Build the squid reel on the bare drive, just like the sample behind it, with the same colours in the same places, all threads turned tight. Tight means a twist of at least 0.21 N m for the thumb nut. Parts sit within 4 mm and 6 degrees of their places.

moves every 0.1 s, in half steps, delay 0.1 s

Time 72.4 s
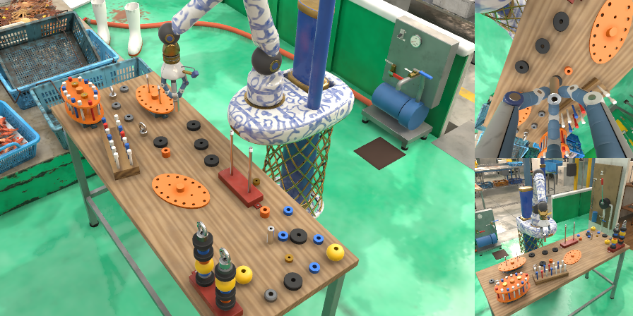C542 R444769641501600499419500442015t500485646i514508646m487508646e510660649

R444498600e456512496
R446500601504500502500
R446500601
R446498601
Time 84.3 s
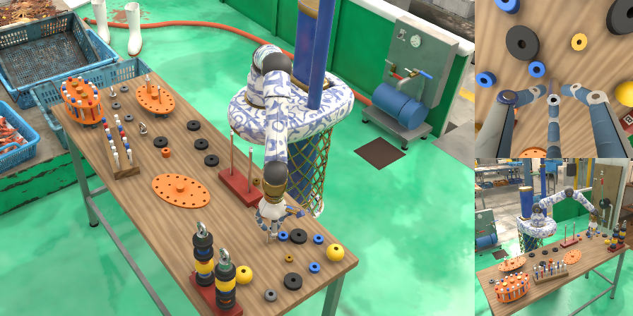C542 R529814517500600500418500443026t500478646i518510647m482510647e531704582

Rt500504501i495498500m505497500
Rt500504501i495498500m505497500
Rt500502499i496498498m505497498
Rt500508495i489493493m512493492
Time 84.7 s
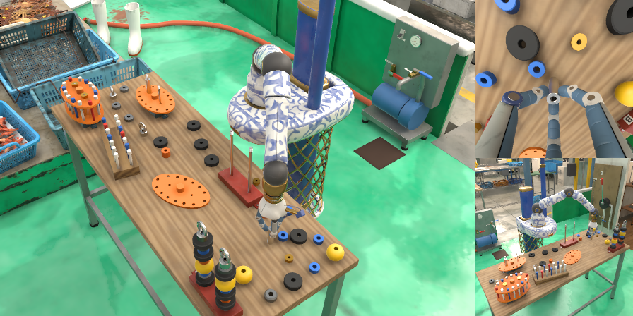C542 R529814517500600500418500443018t500482648i514508648m486508648e531704582

Rt500513492i482489488m519490487
Rt500515492i482489488m519490487
Rm518490489
Ri483490489m517490489
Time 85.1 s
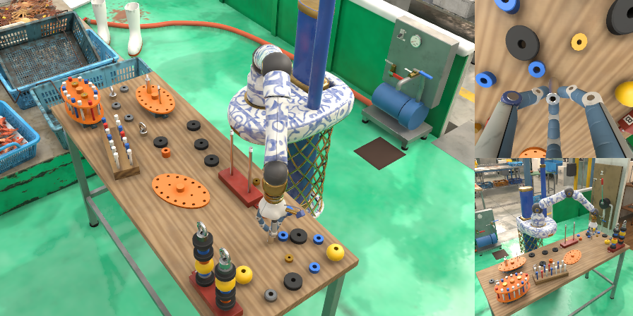C542 R529814517500600500418500443015t500483646i513507646m488507646e531704582

hold
hold
R500480500
R498458504
R490432513
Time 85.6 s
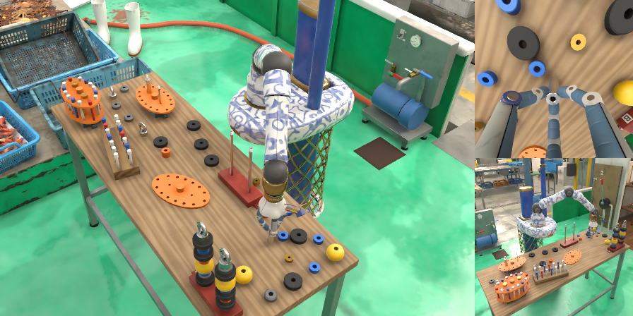C542 R529812517500600500418500443015t500483646i513507646m488507646e531703583

R478414526
R462412543
R449420559
R443424567
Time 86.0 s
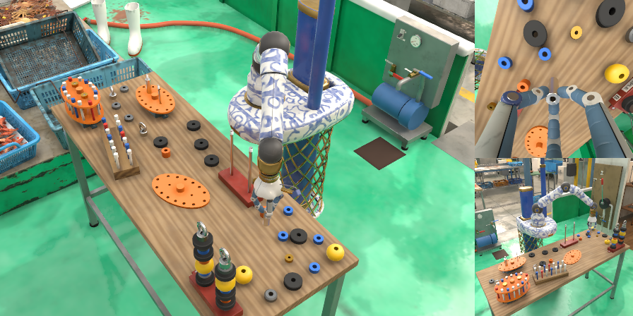C542 R524795524500600500418500443015t500483646i513507646m488507646e529691590

R443424567i484489490m516489490
R445426568501500498500
R444430570
R440438574
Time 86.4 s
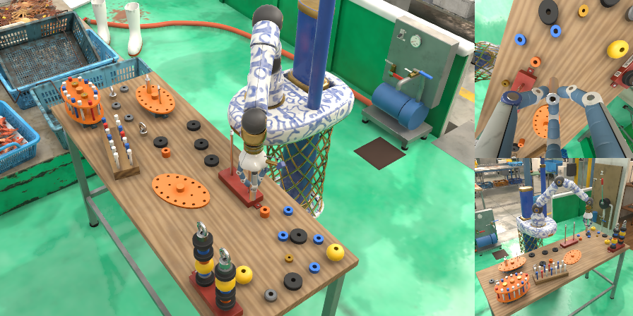C542 R512780538501600499418500443015t500483646i513507646m488507646e524677604

R438446580
R435458585
R434470589502500501500
R434480594
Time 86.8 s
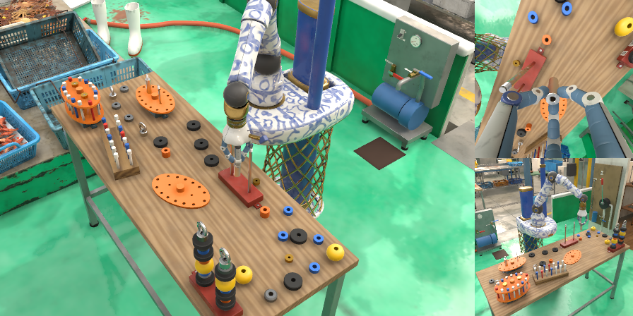C542 R500770555501600499418500443015t500483646i513507646m488507646e521667620

R433488595
R433494595
R434498594
R434500594
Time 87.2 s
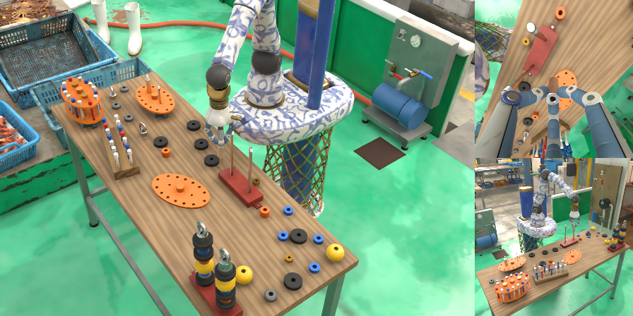C542 R486768574501600499418500443015t500483646i513507646m488507646e519662633

R434500594
R433500595
R433500595
R436502594501500503500i485488490
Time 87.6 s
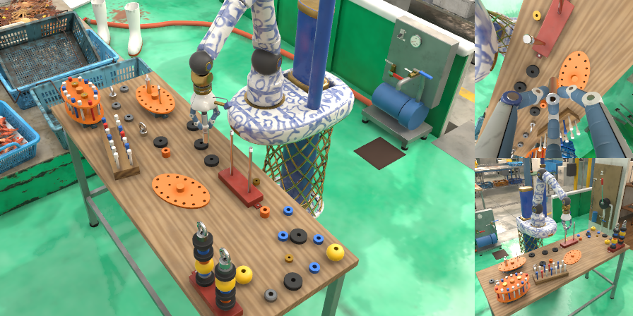C542 R473768594501600499418501443015t500483646i513507646m488507646e518660642

R438502595
R437500597
R437500597
R439500598
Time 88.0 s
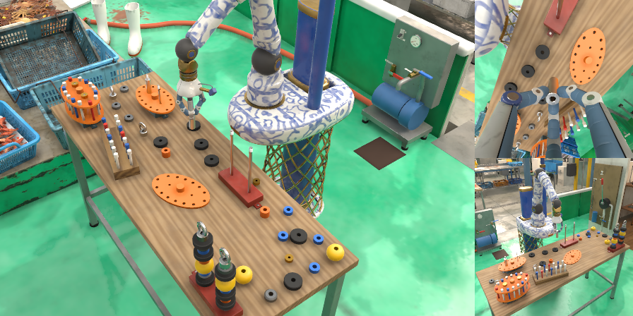C542 R460769614501600499418500443015t500483646i513507646m488507646e517659647

R442500599504500502500
R443498602
R445498603
R445498603
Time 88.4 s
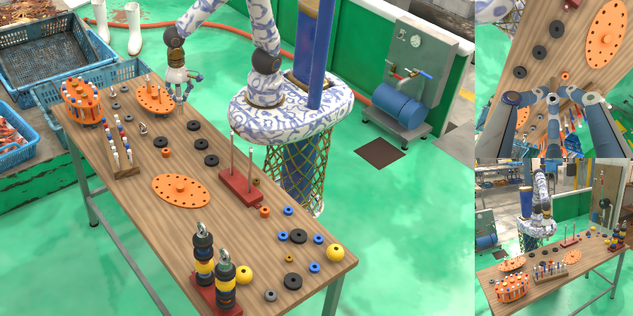C542 R448769635501600499418500442015t500483646i513507646m488507646e513659649

R446498601t500515492m515488490e464508493
R448500602e460510492
R450500603
R451498605
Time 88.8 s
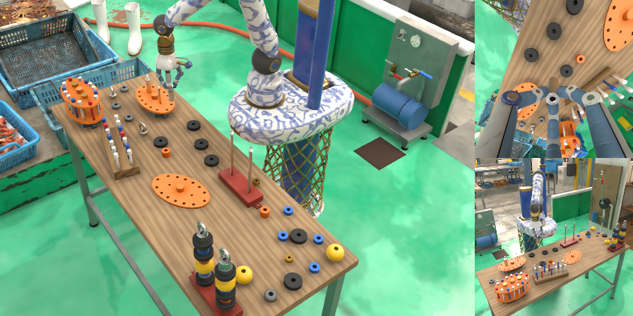C542 R438769656501600499418500443015t500482646i513507646m487506646e506661648

R451498605
R452498603
R451500601
R451500599
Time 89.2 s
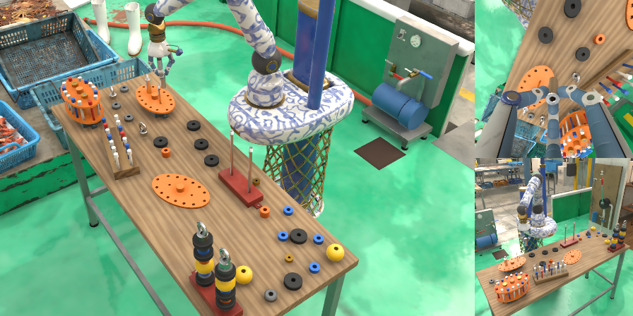C542 R428768677501600499418500443015t500482646i513507646m487506646e494665651

R456504592
R469514567
R484522539
R494518515
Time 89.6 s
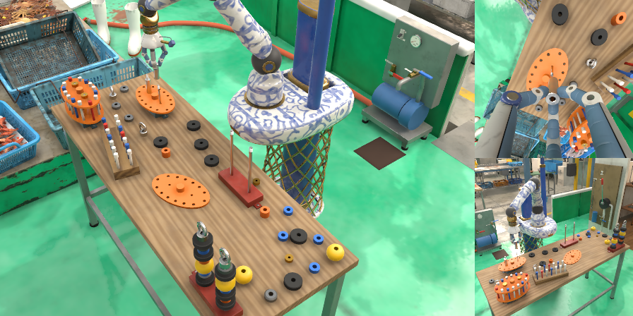C542 R420770694501600499418500443015t500482646i513507646m487506646e482672656

hold
R498500499502498501500
R500498500
hold
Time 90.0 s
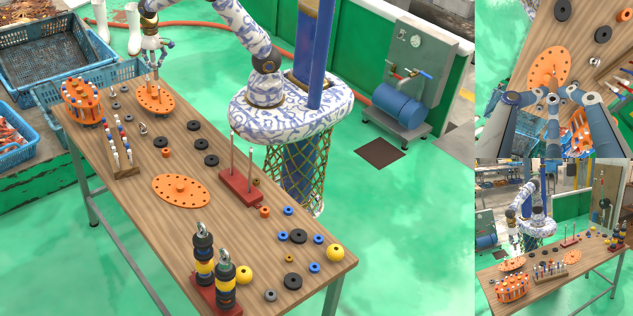C542 R419772695501600500418501442015t500482646i513507646m487506646e480673657

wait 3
R501500498i486487490
hold
hold
R500500500
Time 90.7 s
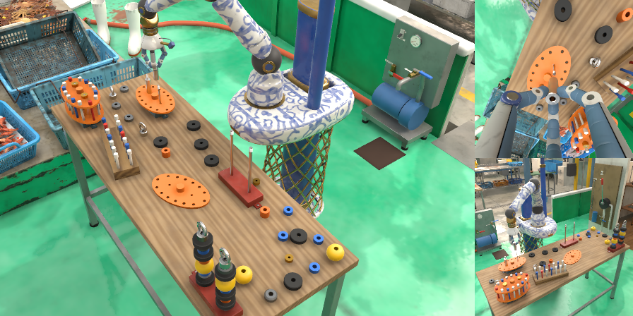C542 R419772695501600500419501442015t500482646i513506646m487506646e480673657

Rt500512495i491492495m509493495
R500502500i491492494
R503514497499500497500t500513494
R505526493500500496500
R503530493
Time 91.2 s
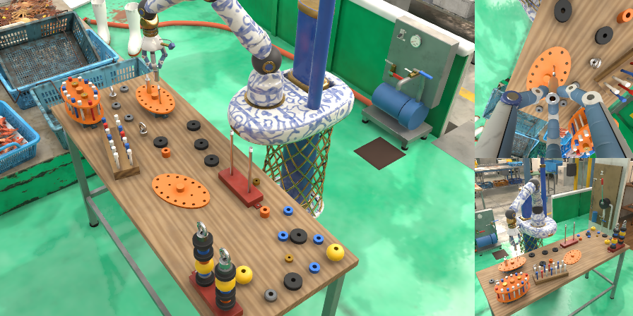C542 R420774695502600500419501442015t500482646i514506646m487506646e480673657

R502528496
R503532499e483514495
R502538501
R500552500
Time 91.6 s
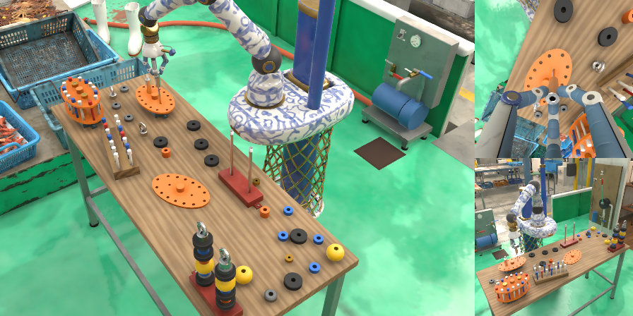C542 R420781694503600500419502442015t500482646i514506646m487506646e477676656

R500566500
R500572500t500514493i489491494m510491494
R500570500t500515492i488490492m512490492
R502558501500500500500t500516491i486489491m514489491
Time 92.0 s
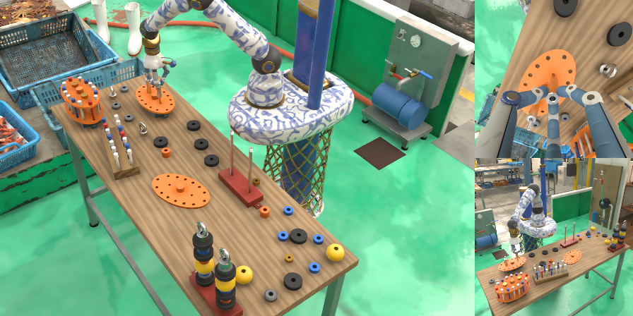C542 R420794694503600500419502442015t500482646i514506646m487506646e471681657

R502542501t500517491i485488490m515488490
R502522501
Rt500516492
hold
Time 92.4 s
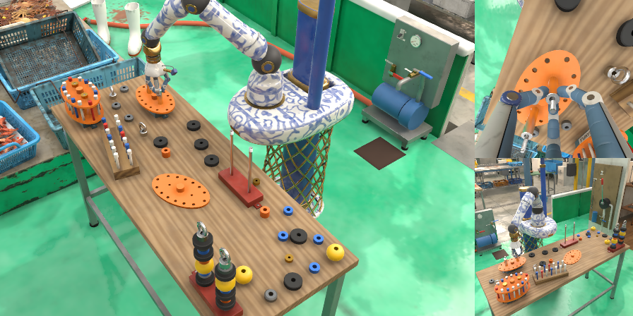C542 R420802694503600500419502442015t500483646i513506646m487506646e467685658

hold
Rt500508496i492494496m507494496
Rt500501500i499500500m501500500
Rt500499500i501500500m499500500
Rt500499500i502501500m499501500
Rt500498499m498501499
Rt500497500i502501500m498501500
Rt500495500i506503500m493504500
Ri505503500
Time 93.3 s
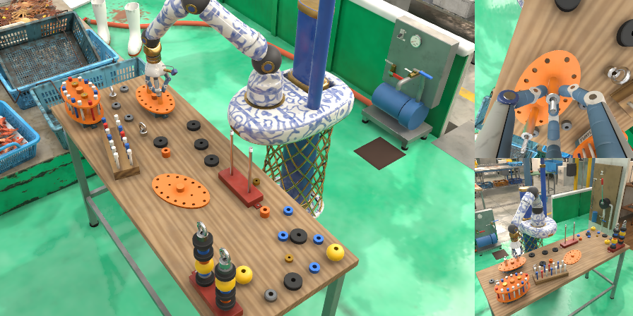C542 R420802694503600500419502442022t500479646i516508646m485508646e467685658

Rt500499500
Ri501502500m498501500
hold
Rt500500501i500501500
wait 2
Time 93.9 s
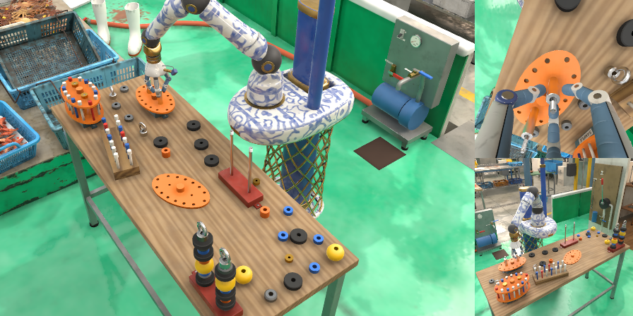C542 R420802694503600500419502442031t500476647i520512646m479512647e467685658

hold
R500482500
R501462498
R500436496
R503422488t500497500i502501500m498502500
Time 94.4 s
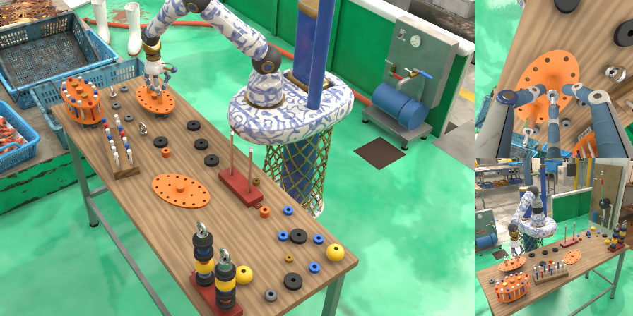C542 R420798694503600500419502442031t500476647i520512646m479512647e468683658

R510438456500496500500t500494500i506503500m495503500
R521468424501492503500i505503500m495503500
R526496404501490503500
R525512400499490502500e530482454
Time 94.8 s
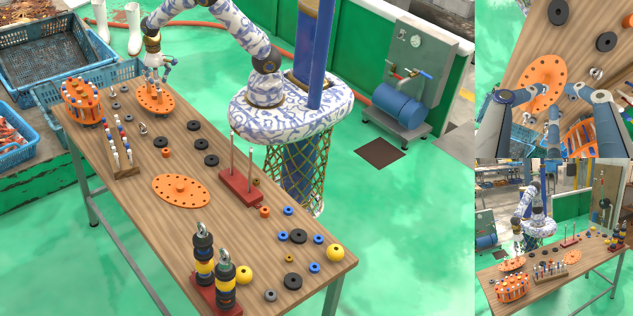C542 R422786686502600500420501440040t500471647i524514646m476514647e477675653

R525518400500490500500
R526520398500490500500
R527520396500490500500
R526520398498490499500
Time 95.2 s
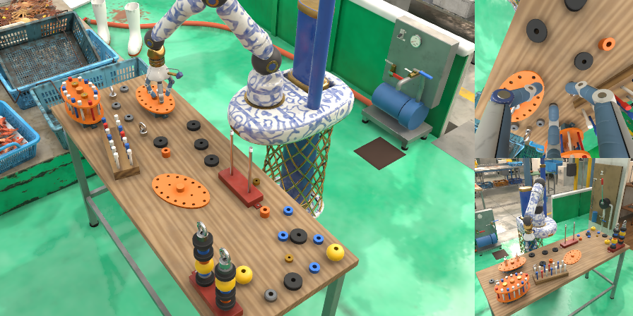C542 R428790665501600501425501434043t500470647i526515646m474515647e483672644

R526520398498490499500
R526520398498490499500
R529520397500490500500
R527520396500490500500
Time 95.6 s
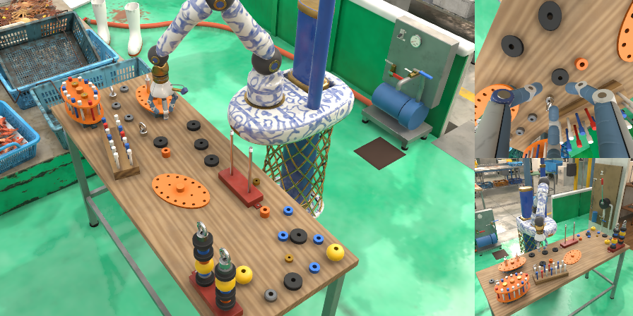C542 R433794643501600501430501429043t500470647i526515646m474515647e487672636

R526520398498490499500
R526520398498490499500
R526520398497490501500
R528520399497490501500e516516448
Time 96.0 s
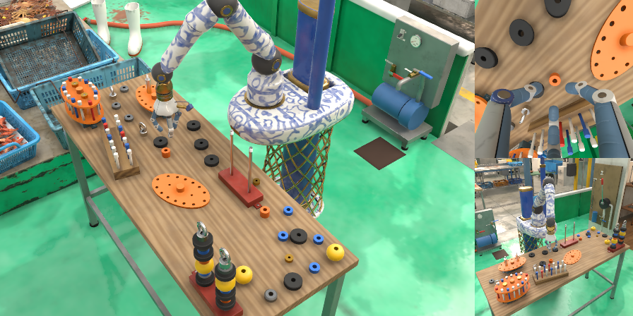C542 R439798622501600501435501424043t500470647i526515646m474515647e490674627

R528520399498490499500e516520448
R526520398500490500500
R526520398500490500500
R528520399498490499500
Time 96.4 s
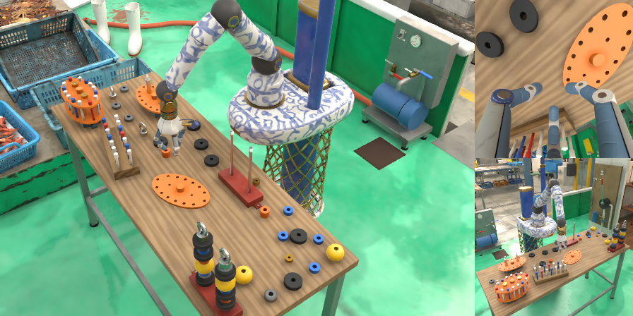C542 R444802601500600501441501419043t500470647i526515646m474515647e493678616

R526522403498490499500
R522524412497490501500
R517528440
R510528467
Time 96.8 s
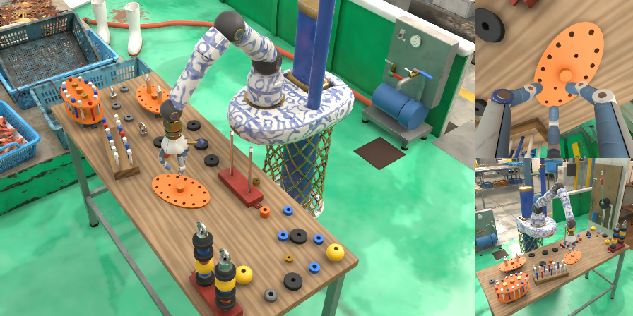C542 R449807581500600501447501415043t500470647i526515646m474515647e496684606

R504518486498498499500
hold
R499500502500500500500
R499500502
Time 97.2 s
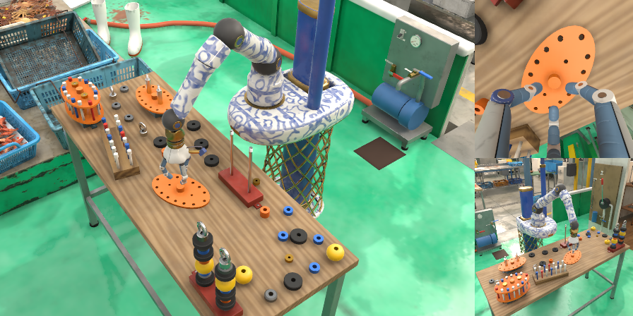C542 R451811576501600500448501414043t500470647i526515646m474515647e495687603

hold
hold
hold
R500516500
R503534499t500502500i499499500m502499500
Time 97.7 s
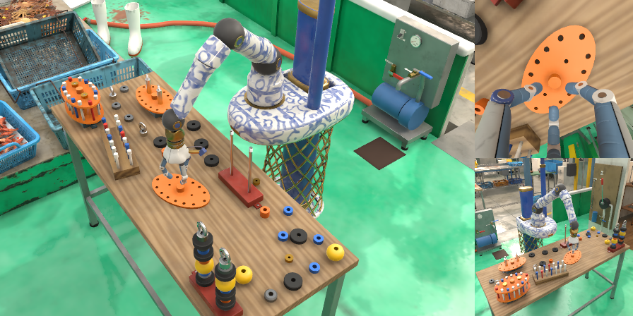C542 R451811576501600501448501415043t500470647i526515646m474515647e495687603

R503548499t500504499i496498499m504498499
R503548499t500501500i499499500m502499500
R502544501
R500536500
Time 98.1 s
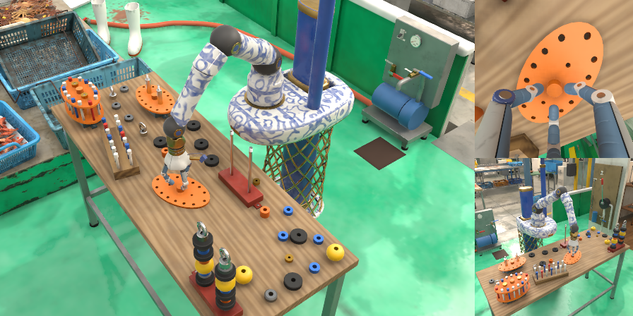C542 R451820576501600501448501415038t500473646i524514646m476513646e492692600

R500520500
R500508500
hold
Rt500503500i498499500m502499500
